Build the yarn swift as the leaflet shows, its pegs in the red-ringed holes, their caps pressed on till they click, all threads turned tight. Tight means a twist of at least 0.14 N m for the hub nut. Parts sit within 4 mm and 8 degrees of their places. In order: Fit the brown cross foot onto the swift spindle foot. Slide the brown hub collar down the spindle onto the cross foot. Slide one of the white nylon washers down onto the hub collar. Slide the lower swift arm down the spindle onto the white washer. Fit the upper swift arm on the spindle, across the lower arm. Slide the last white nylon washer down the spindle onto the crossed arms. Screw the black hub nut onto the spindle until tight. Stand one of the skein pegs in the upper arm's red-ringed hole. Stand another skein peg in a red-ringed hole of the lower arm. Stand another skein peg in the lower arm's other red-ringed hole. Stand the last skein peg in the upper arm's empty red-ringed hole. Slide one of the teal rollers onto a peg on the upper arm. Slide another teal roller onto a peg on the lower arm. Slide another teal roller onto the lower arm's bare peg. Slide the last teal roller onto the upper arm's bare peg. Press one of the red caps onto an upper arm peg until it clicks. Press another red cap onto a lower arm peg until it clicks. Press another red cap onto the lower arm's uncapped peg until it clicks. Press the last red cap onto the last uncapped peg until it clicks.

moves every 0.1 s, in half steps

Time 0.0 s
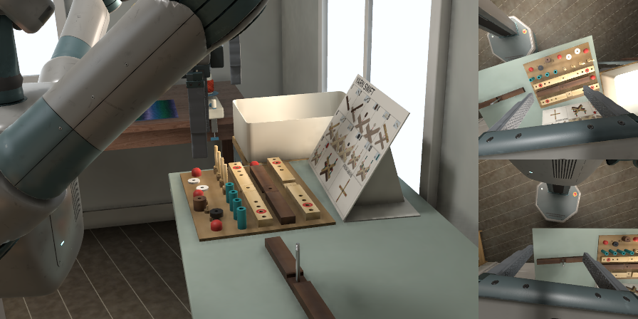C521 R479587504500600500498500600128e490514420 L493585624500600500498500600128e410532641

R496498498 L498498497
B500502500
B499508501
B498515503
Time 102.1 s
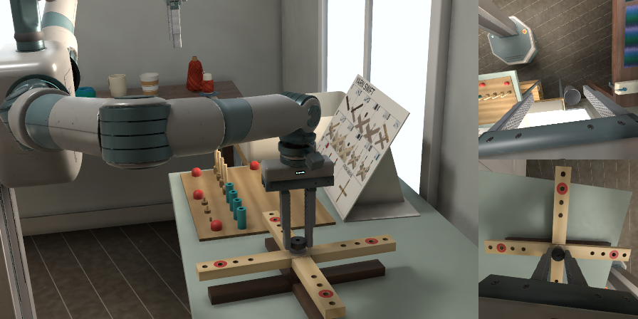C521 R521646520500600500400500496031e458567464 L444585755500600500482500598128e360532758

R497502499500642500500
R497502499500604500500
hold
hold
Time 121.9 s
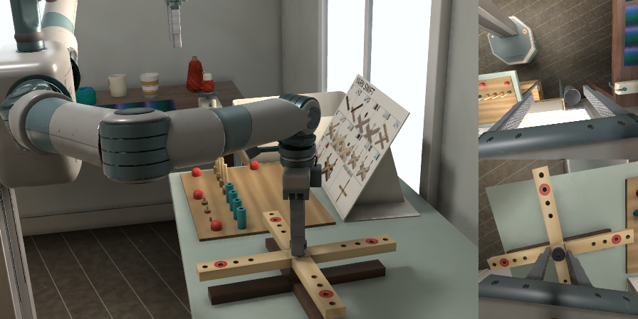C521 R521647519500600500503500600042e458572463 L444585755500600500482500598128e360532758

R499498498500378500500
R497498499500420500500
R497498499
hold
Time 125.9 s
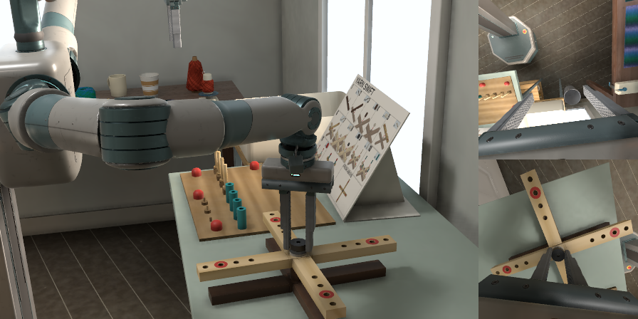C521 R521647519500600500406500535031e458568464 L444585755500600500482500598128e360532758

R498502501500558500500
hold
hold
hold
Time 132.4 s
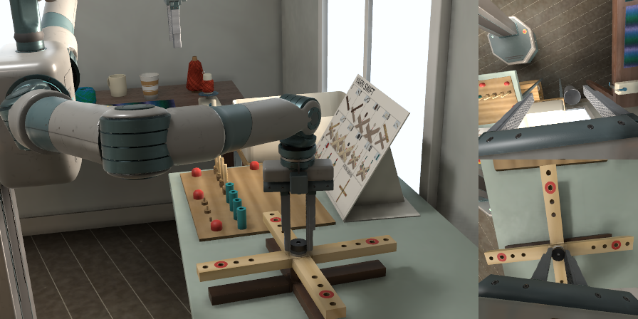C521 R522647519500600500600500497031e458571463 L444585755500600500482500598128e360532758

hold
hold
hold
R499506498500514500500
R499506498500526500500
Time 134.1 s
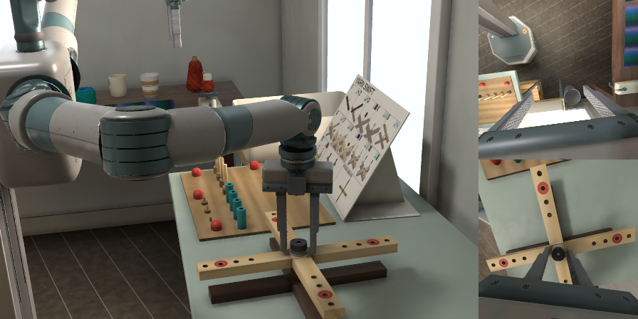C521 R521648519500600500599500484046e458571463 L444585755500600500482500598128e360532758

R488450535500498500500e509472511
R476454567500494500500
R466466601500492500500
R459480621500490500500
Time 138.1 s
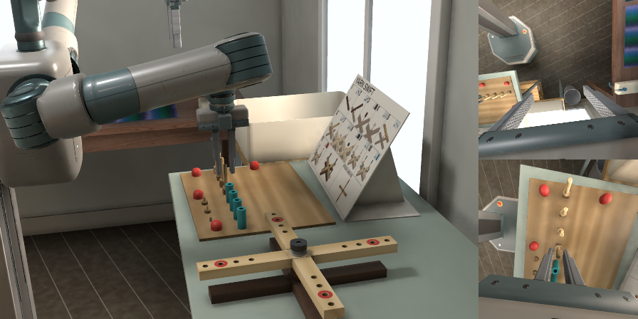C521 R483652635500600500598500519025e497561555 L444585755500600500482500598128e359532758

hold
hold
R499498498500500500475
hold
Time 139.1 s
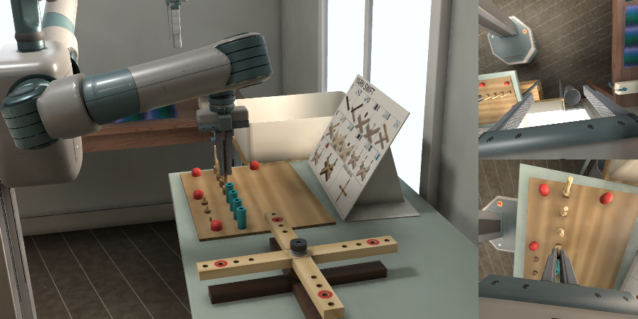C521 R483652635500600500598500519008e497561555 L444585755500600500482500598128e359532758

R509422483
R520408467
R540420437
R559444410
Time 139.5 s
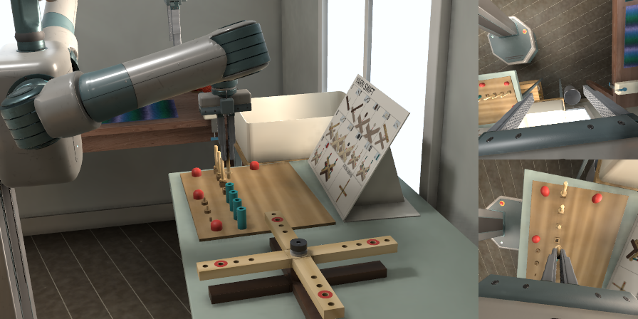C521 R486639631501600500598499519008e496554548 L444585755500600500482500598128e359532758

R572468389e492494387
R579480380e487500382
R580484379e484504389
R579484378e481508391
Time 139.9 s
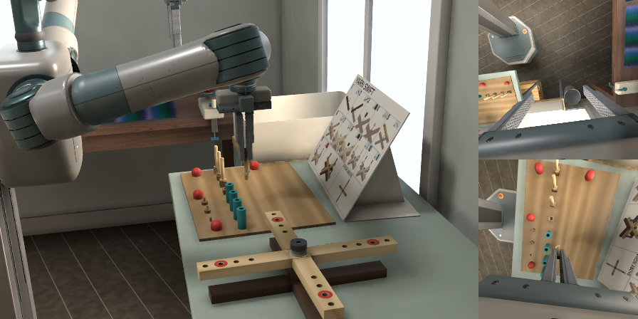C521 R499635613500600500598500519008e494554529 L444585755500600500482500598128e359532758

R580484379e478510397
R582484378e475512401
R581486377e473514409
R581484377e472514417
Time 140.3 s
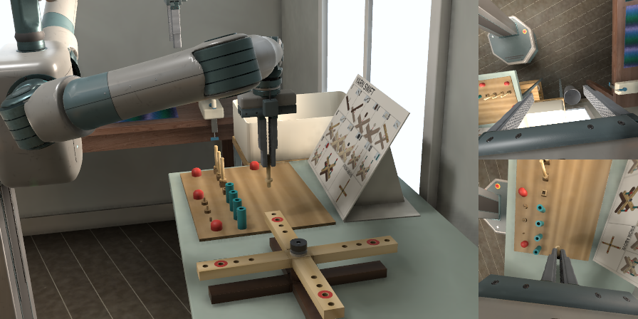C521 R512633594500600500598500519008e490555512 L444585755500600500482500598128e359532758

R579486378e472514424
R580484379e473516430
R582486378e474514439
R582486378e476514447
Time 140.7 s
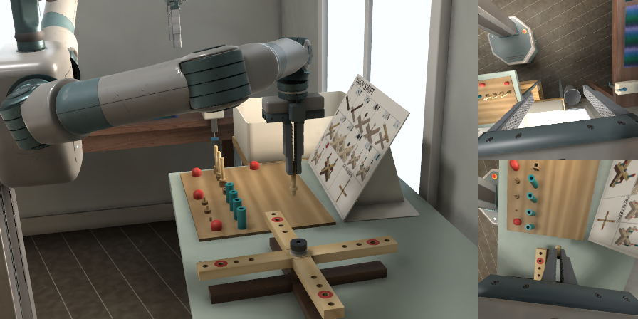C521 R526630575500600500598500519008e485558500 L444585755500600500482500598128e359532758

R581486377e478512455
R579484378e481508463
R579484378
R580484379
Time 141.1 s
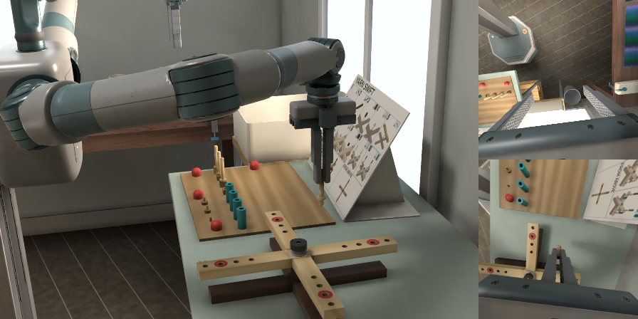C521 R538629558500600500598500519008e482559492 L444585755500600500482500598128e359532758

R580484379
R580486379
R578488383
R571496394
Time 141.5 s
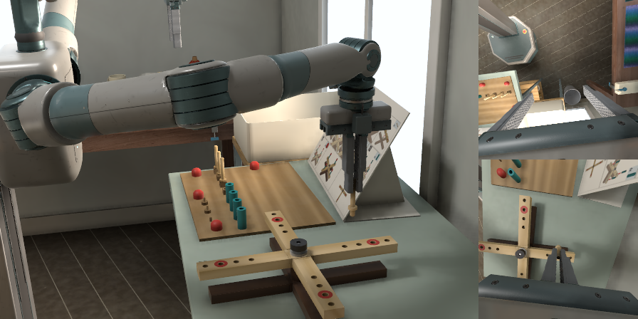C521 R553626536500600500598500519008e481562490 L444585755500600500482500598128e359532758

R552512422
R532526451
R514526476
hold
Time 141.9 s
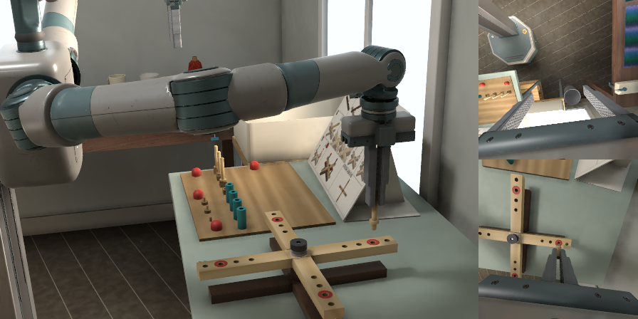C521 R560629526500600500598500519008e482564491 L444585755500600500482500598128e359532758

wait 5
R498498501
hold
R498498501
hold
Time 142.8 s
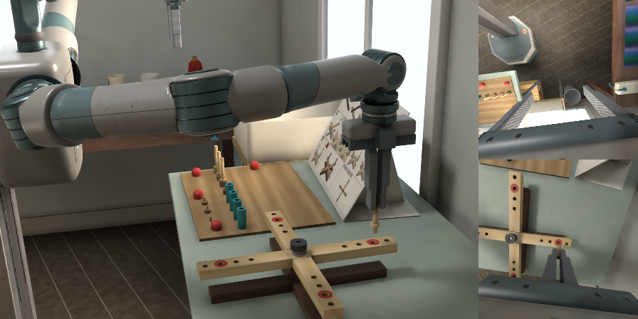C521 R560630526500600500598500519008e482565491 L444585755500600500482500598128e359532758

hold
R498504504
R497508506
R495512507
R495512507
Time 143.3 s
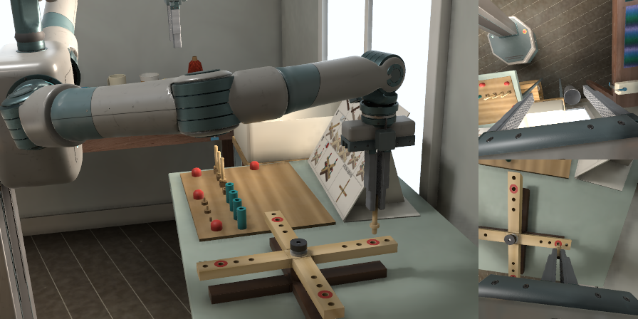C521 R560631527500600500598500519008e482565491 L444585755500600500482500598128e359532758

R496512505
R497512502
R497512499
R497514499
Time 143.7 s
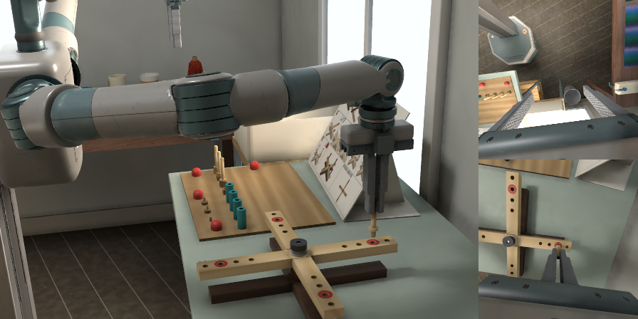C521 R560633528500600500598500519008e482566491 L444585755500600500482500598128e359532758

R497514499
R497514499e502502503
R499514498
R499514498
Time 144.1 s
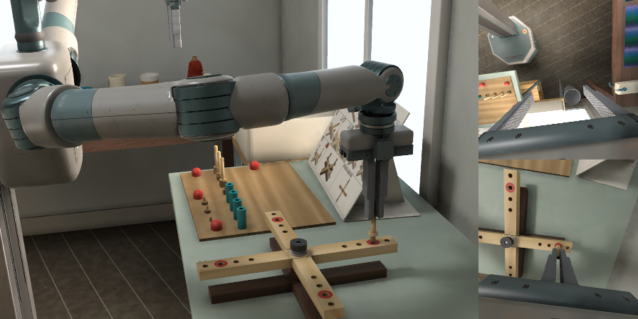C521 R560636527500600500598500519008e482567491 L444585755500600500482500598128e359532758

R497518499
R497520499
R497518499
R499512498
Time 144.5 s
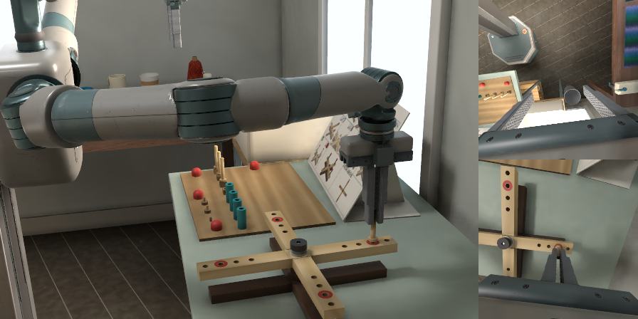C521 R559639527500600500598500519008e482568491 L444585755500600500482500598128e359532758

hold
R500502496
R499498494
R499498494
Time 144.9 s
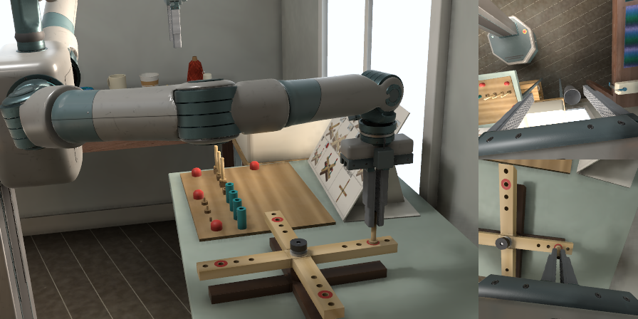C521 R560640527500600500598500519008e482568491 L444585755500600500482500598128e359532758

hold
R498498497
hold
hold
hold
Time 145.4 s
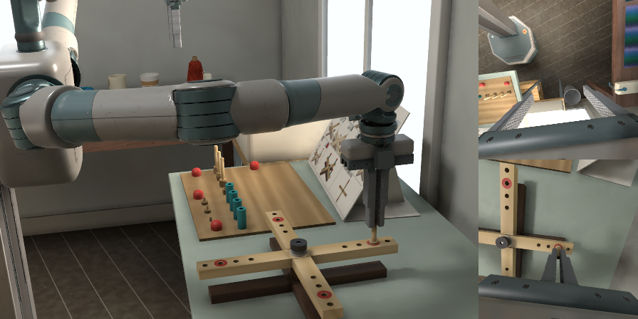C521 R560640527500600500598500519008e482568490 L444585755500600500482500598128e359532758

R497498499500500500515
hold
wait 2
R499496498
R497476499
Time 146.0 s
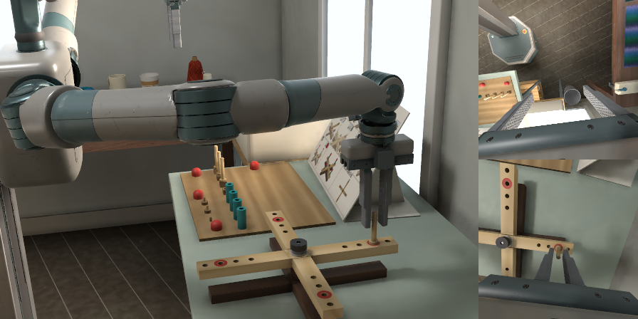C521 R560640527500600500598500519023e482568490 L444585755500600500482500598128e359532758

R497452502
R488422516
R477404532
R457412562
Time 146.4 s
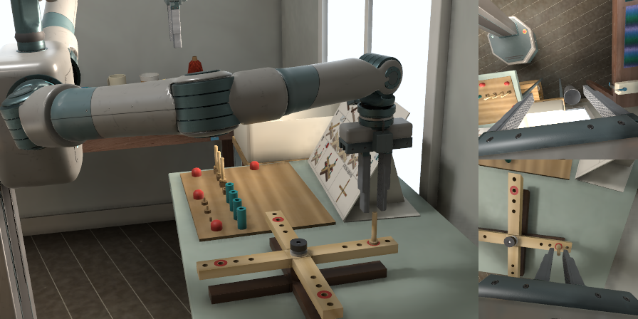C521 R558630529500600500598500519023e482564491 L444585755500600500482500598128e359532758

R442434587e497460511
R429466606e501470513
R423490614e506480518
R419504619e510488522
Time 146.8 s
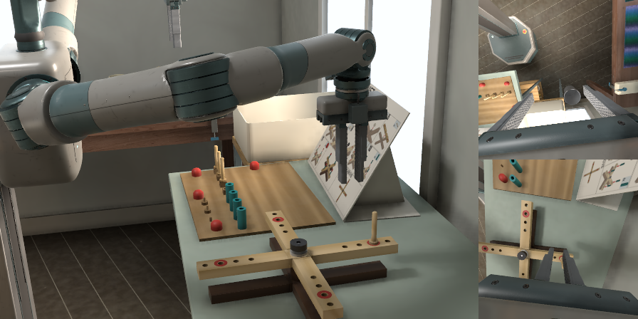C521 R549622544501600499598499519023e481558492 L444585755500600500482500598128e359532758

R418512622e514490529
R418514622e518492536
R417514620e521488544
R419514619
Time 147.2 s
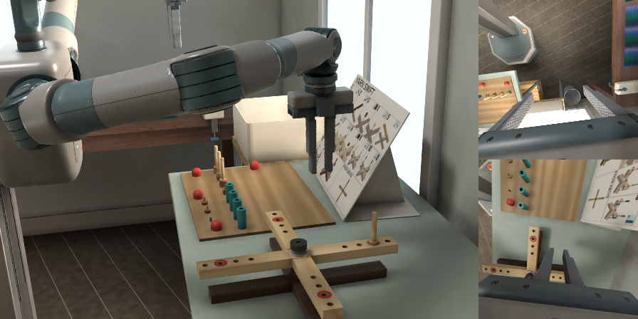C521 R537624561501600499598499518023e483556497 L444585755500600500482500598128e359532758

R420512621
R420512621
R420514621
R419514619
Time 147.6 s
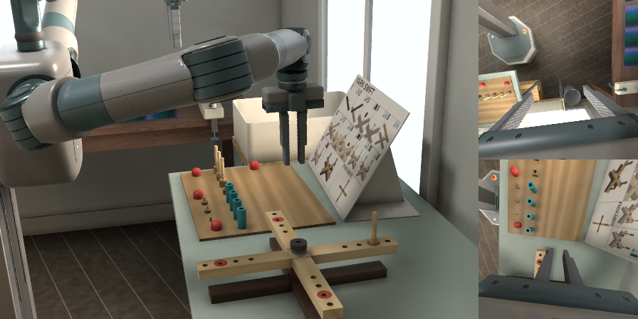C521 R525626581501600499598499518023e487555507 L444585755500600500482500598128e359532758

R419514619e528490583
R417512620e526486593
R419512619e523484600
R420512621
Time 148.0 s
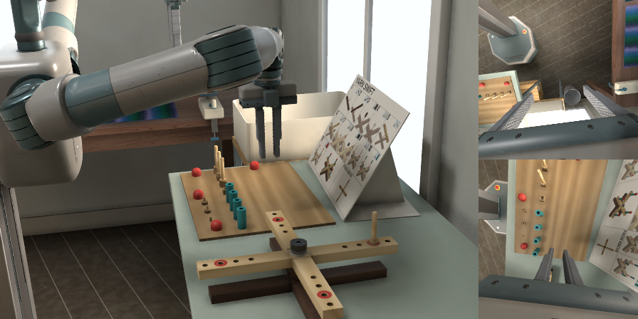C521 R510629603501600499598500518023e492552521 L444585755500600500482500598128e359532758

R420514621
R420514621
R419514619
R419514619
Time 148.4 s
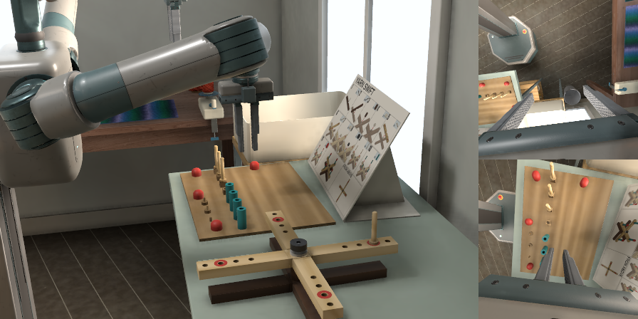C521 R497632623500600499598500518023e494551540 L444585755500600500482500598128e359532758

R419512619e499498623
R423514614e494500621
R430518603e491504612
R448530574e494514585
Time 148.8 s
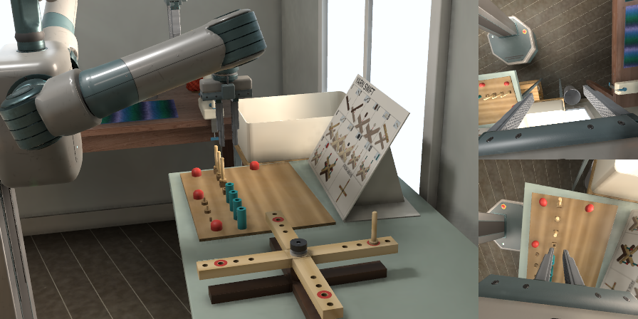C521 R486634640500600499598500518023e494551559 L444586755500600500482500598128e359532758

R466538545
R483532519
hold
hold
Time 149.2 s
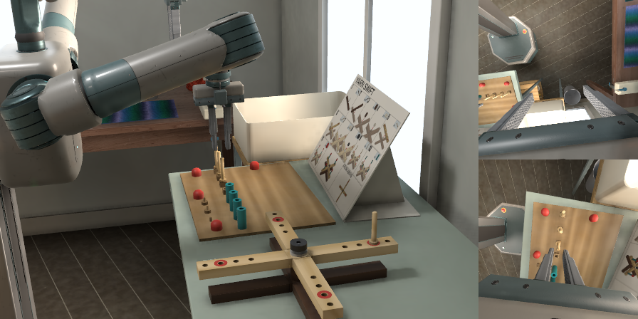C521 R481640648500600499598500518023e493553566 L444585755500600500482500598128e360532758

hold
hold
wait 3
R500498496
hold
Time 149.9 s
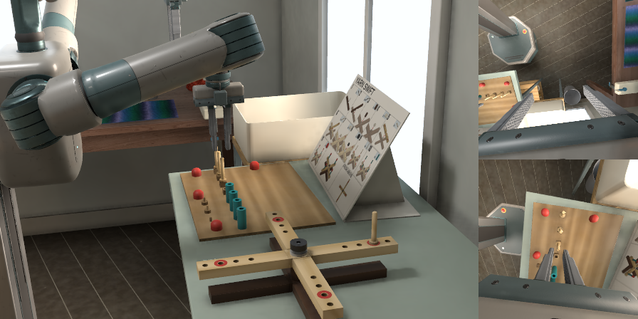C521 R481640648500600500598500519023e494553566 L444585755500600500482500598128e360532758

hold
hold
R498510497
R498522497
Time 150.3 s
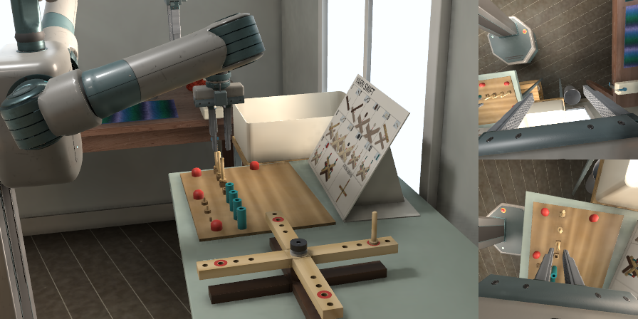C521 R481640648500600500598500519023e494554566 L444585755500600500482500598128e360532758

R498534497
R499538498
R499538498
R497538499
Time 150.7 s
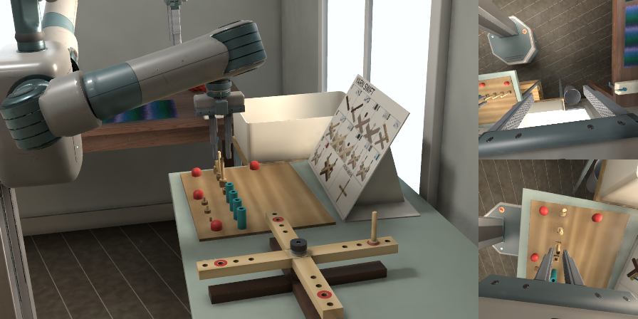C521 R481647648500600499598500519023e494557567 L444585755500600500482500598128e360532758

R496534498
R496532498
R498524497
R499516498
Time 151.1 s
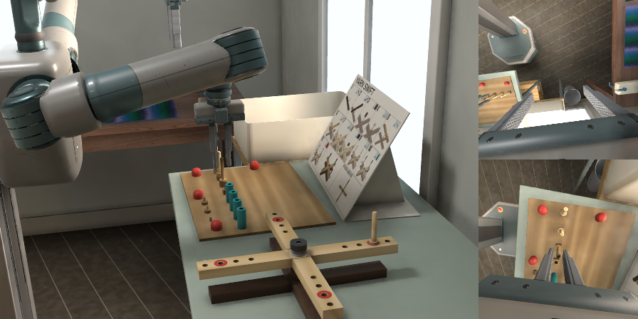C521 R481652648500600500598500518023e495561567 L444585755500600500482500598128e360532758

R499506498
hold
hold
R499498498500500500477
hold
